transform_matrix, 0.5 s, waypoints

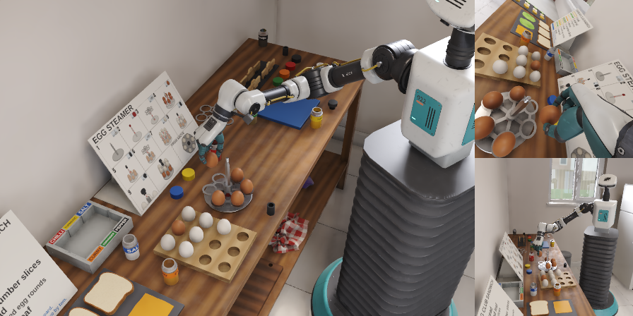R 485 -449 134, 0 0 -100, 100 8 0, 22, tips 16 22 124, 15 71 125, 7 45 62, -10 43 56, -22 42 51. Base. Camera 1077 674 1268, -39 -63 -67, -85 53 -1
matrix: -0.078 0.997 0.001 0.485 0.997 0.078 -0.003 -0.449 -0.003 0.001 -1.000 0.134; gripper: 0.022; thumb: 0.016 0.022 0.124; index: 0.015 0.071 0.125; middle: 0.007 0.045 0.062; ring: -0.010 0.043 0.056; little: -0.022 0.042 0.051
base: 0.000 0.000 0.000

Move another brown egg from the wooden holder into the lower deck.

matrix: -0.078 0.997 -0.002 0.460 0.997 0.078 0.001 -0.444 0.001 -0.001 -1.000 0.092; gripper: 0.006; thumb: 0.017 0.036 0.121; index: 0.016 0.057 0.121; middle: 0.007 0.044 0.063
